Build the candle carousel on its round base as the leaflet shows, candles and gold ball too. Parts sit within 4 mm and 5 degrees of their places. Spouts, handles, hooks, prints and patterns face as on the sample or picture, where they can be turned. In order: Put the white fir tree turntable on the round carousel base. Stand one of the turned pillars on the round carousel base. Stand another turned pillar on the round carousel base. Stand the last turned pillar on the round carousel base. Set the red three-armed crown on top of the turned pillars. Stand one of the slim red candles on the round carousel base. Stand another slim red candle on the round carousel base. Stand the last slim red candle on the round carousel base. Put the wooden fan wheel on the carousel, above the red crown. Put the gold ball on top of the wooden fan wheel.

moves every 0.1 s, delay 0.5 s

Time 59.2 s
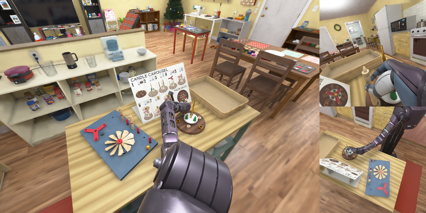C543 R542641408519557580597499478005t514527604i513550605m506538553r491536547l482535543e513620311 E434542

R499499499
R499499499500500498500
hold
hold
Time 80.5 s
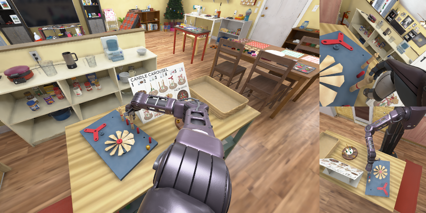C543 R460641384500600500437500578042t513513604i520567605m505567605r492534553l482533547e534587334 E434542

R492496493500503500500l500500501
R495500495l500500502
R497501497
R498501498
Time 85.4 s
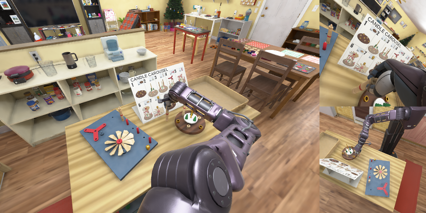C543 R517624382499600500481500598009t512528604i520550605m504550605r492536547l482535543e567589309 E434542

R522511500500504500500
R514510500
R508508500501502499500
R504505499e496508498
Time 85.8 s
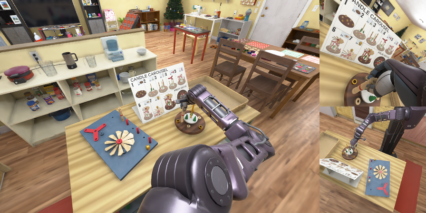C543 R540629383499600500495500600009t512528604i520550605m504550605r492536547l482535543e571593300 E434542

R501503499e494510499
Re494509500
hold
hold
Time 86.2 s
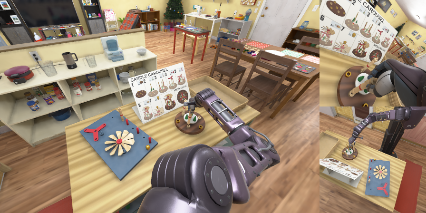C543 R546633383499600500498500600009t512528604i520550605m504550605r492536547l482535543e572594297 E434542

hold
hold
hold
R498500500
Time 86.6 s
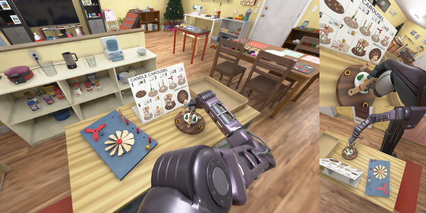C543 R547633383500600501498499600009t512528604i520550605m504550605r492536547l482535543e570597296 E434542

hold
hold
R498499499
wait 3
R499501499
R499503499501500501500
R499503498
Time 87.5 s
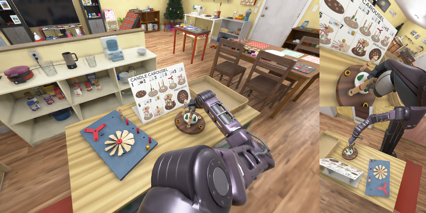C543 R546633383500600501498499600009t512528604i520550605m504550605r492536547l482535543e570597297 E434542

R499503498501500501500
R498503499
R498504499
R499504499
R499504499
R499504500
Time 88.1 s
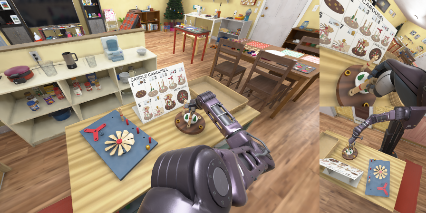C543 R547635383498600502498498600009t512528604i520550605m504550605r492536547l482535543e570598295 E434542

hold
R499502499
hold
hold
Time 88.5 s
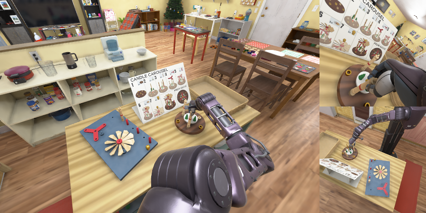C543 R547636383498600502498498600009t512528604i520550605m504550605r492536547l482535543e570599295 E434542

R499508499t501520492i498489496m501490495
R499513499t502524490i498487495m500488494
R499517499t502525489m500487494
R500519499i497487495
R500518500t505526488i497488495
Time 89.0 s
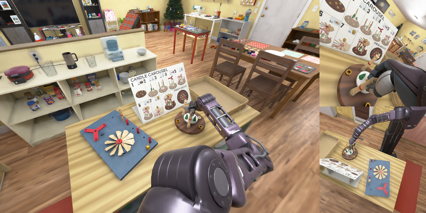C543 R547637383498600502498498600009t512528604i520550605m504550605r492536547l482535543e570599295 E434542

R500516499
Rt506524489m498487494
hold
hold
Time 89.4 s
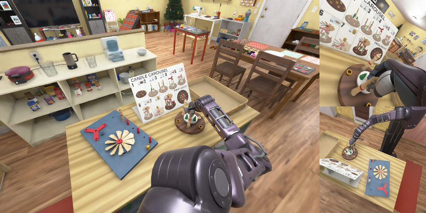C543 R546639384498600503498497600009t511529603i520549605m506551605r492536547l482535543e569600297 E434542

Rt506526488i498486494m499485493
Rt507527487i498485494m500484493
R502510498
R502506498t506527487
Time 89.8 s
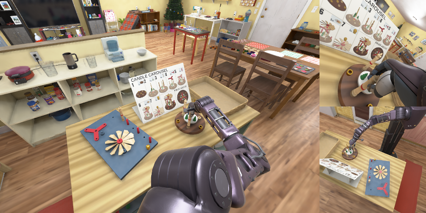C543 R546640385498600504498496600008t510530603i520550605m505552605r492536547l482535543e569601297 E434542

R501503498t505525488i494486494m497484492
R500501499t504523490i494487495m496485493
R500501498t505520492i496489496m497486494
Rt506519492m500487494
R499501498t506518493m501488494
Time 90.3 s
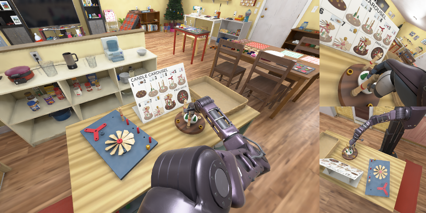C543 R546640384498600503498497600007t511531602i523550605m508552605r492536547l482535543e569601296 E434542

Rt506516494i497490496m501489495
Rt505515494
Rt504511496i498493497m500492496
Rt501504499i500498499m500497499
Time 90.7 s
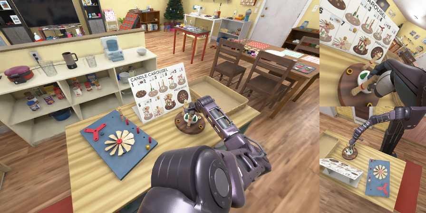C543 R547640383498600502498498600007t509531603i521550605m504552606r492536547l482535543e569600295 E434542

Rt500499500i500501500m500501500
Rt500497500i500503500m499503500
Rt500495500i500505500m499505500
Rt502493501i499506500m500505500r500499503l500500502
Ri499504500m501503499l500499503
Rt502497501i499501500m501500499r500498506l501498505
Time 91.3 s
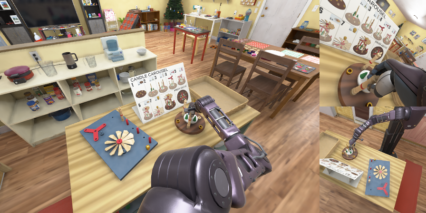C543 R546640383498600502498498600009t510530603i522551605m505553606r492536547l482535543e569600295 E434542

Rm500499500l500499503
Rr500500503l500500503
R499498500t501499500r500500502l500500502
R499493499r500500502
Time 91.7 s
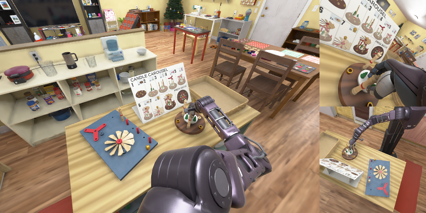C543 R546640383498600502498498600021t510524604i521557605m505558606r492535548l482535544e569600295 E434542

R499488499
R498483499r500500501l500500501
R499480499
R499482500
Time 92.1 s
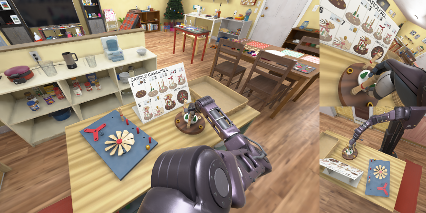C543 R546640383498600502498498600023t512522604i521557605m505557605r492534554l482533548e569600295 E434542

R499486500
R498491500
R498495499
hold
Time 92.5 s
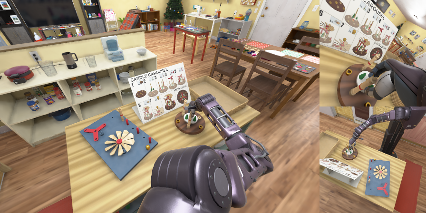C543 R546635383498600502498498600024t512521604i521557605m505557605r492534555l482533550e570598295 E434542

hold
hold
R499501501t500504500i499496500m500495499
R499503502
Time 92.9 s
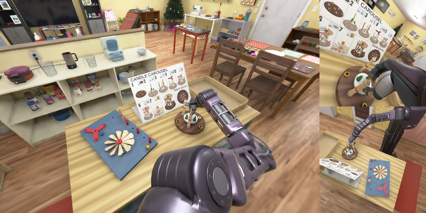C543 R547630383498600502498498600024t512521604i521557605m505557605r492534555l482533550e571597296 E434542

R499504502t500504500i500496500m500495500
R499504500t500504500i500496500m500496500
R499503499i500496500m500496500
R499503499t500503500i500496500m500496500
R498505499t500504500i500496500
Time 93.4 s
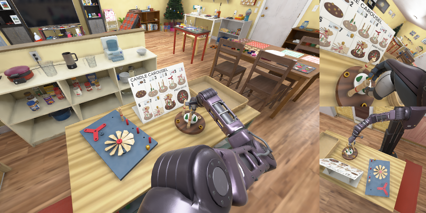C543 R547630383498600502498498600019t513523604i520555605m505555605r492534555l482533550e571597296 E434542

R498507499
R499509497t500504499m500498499
R499512496t502519492i498491496m500492496r500500498l501500499
R500514497t504532482i497485492m499486493l501500498
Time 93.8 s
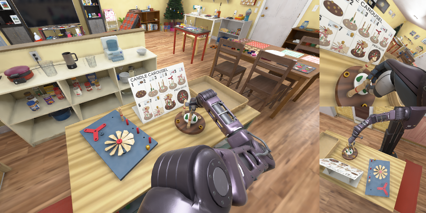C543 R547632383498600502498498600010t513527604i520550605m505549605r492534555l482533550e570597296 E434542

R500517498t505532480i496483491m499486493r500500497
R501520499t505530482i495483492m499491495l501500498
R502520498t504525486i492485494m499494497r500500498l500500498
R503519498t504520489i494486494m500497498r500500498l500500498
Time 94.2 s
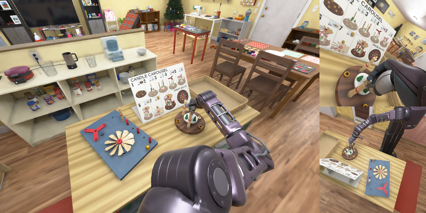C543 R547633384498600503498497600003t513530604i520547605m505545603r492534555l482533550e570598296 E434542

Rt503516492i497486494m500498499r500500498l500500498
Rt501512495i498488496m500500501r500500498
Rt501509496i497489496m500501501r500500498l500501498
Rt501508497m500501501r500501498
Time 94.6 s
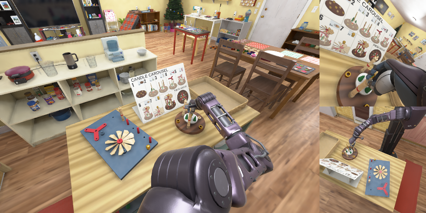C543 R546635385497600504498496600000t512537601i522549605m504538600r492534552l483533547e570599297 E434542

Ri497490497m500501501
Rt501512495i497488496m500499500l500501499
R503516499t501509496i497489496m500501500
R502511499t500499500i498496498m500508502r500500502l500500501
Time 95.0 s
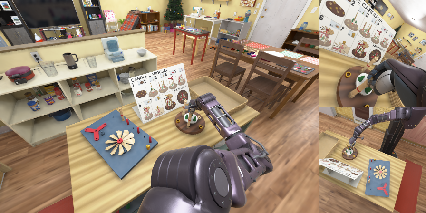C542 R546635385497600505498495600000t514537601i521550605m505539601r492534549l482534544e570600297 E434542

R502505499t499488503i500504500m500515504r500499505l501498505
R502499499t499484503i500506500m501517504l500499504
R501495499t499483503i500507500m501516504
R499491498t500492501i499505500m501514504r500500502l500500501
R498489498i498503500m500510502l500500501
R498491498i499500500m500501500r500500502l500500501
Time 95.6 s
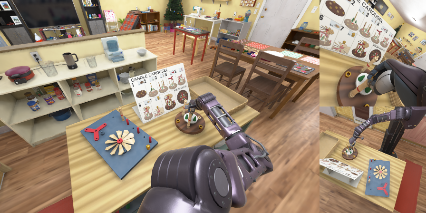C543 R546635384497600504498496600000t514537601i521551605m505541601r492534549l482534544e570599296 E434542

R498494499t500501500m500497499l500500501
Ri500498500l501499502
Rm500498500
Rl500500501
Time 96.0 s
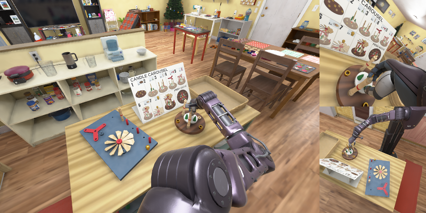C543 R547632382498600502498498600026t513521604i521558605m506560606r492533554l482533548e570598295 E434542

hold
hold
R499502505t500505500i500496500m500495500
R499504510
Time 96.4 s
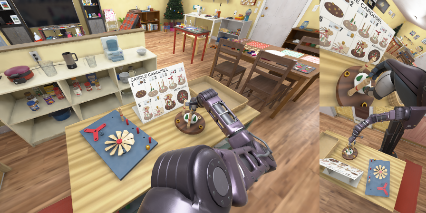C543 R547630382498600502498498600024t513522604i520557605m506558605r492533555l482533550e571597295 E434542

R499505509i500496500m500495500
R499506504t500504500i500496500m500495500
R498505500t500504500i500496500m500495500
R498504499t500504500i500495500m500495500
Rt500504499i500498500m500498499
R499501499t501518493i499491497m499491496r500501498l500500498
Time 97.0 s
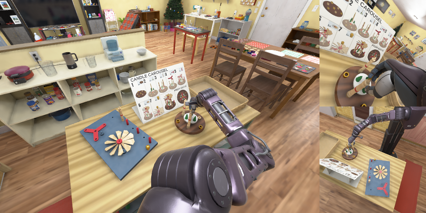C543 R547631385498600502498498600016t513526604i520554605m506553605r492533555l482533550e570597298 E434542

R499500497t504530485i497486494m499486492r500500497l501500498
R499500496t504528485i497486494m499487493l501500498
R499499495t503519490i498489495m501493496r500500498l501500498
R499500495t502505498i500494498m501501502r500500498
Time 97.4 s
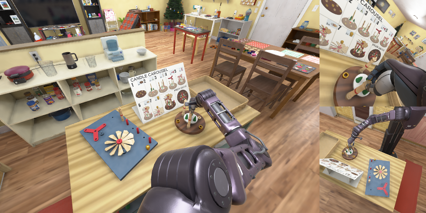C543 R547633386498600502498498600006t513530605i520549605m506548605r492533555l482533550e569598298 E434542

R499500495t499487505i501502501m500511506r500500502l500500502
R498500495m501512506r500500502l500500501
Rl500500502
Rt499492503m501508504r500500502
